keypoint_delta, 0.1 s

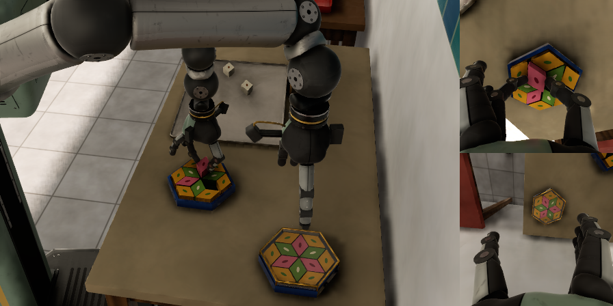R 123 649 664, 0 100 0, -3 0 100, 126, tips 0 -75 145, 23 74 147, 0 74 147, -23 74 147. L -62 884 993, -1 100 1, 77 2 -64, 27, tips 0 24 145, 23 -85 141, 0 -22 147, -23 -84 142. Base. Camera 1741, 0 65 76, 100 0 0

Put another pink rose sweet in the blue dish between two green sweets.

L500505500489500509512500490t500494499i500500500m500509497r500500500 B500500500
